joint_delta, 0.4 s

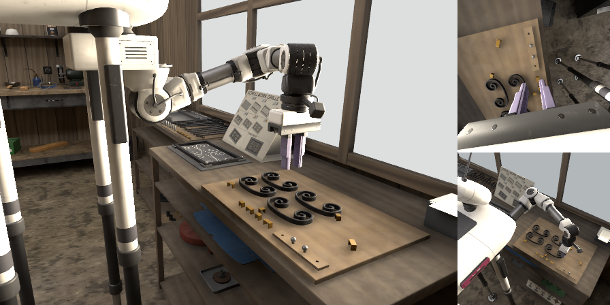R joints 2 108 83 113 70 90 -27, 446 -384 205, -1 1 -100, -100 -1 1, 24. Torso joints 624. Base. Camera -26 -930 434, 47 84 -28, 87 -49 1

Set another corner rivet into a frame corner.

R559444606488595428474500 B500500500
